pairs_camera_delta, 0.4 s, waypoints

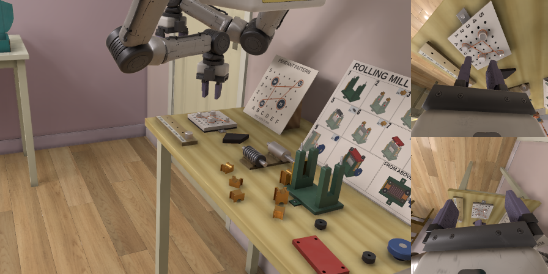R -123 -334 1582, -6 92 39, 69 -25 68, 94. L 20 -145 1447, -6 92 40, 95 17 -26, 32. Base. Camera 1342, 6 -92 -39

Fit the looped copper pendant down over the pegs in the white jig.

R: position x=+0 y=+0 z=+0 | L: position x=-6 y=-5 z=-23 rotation rx=-0.3 ry=+0.0 rz=+0.0 | base forward=+0 left=+0 turn_left=+0.0
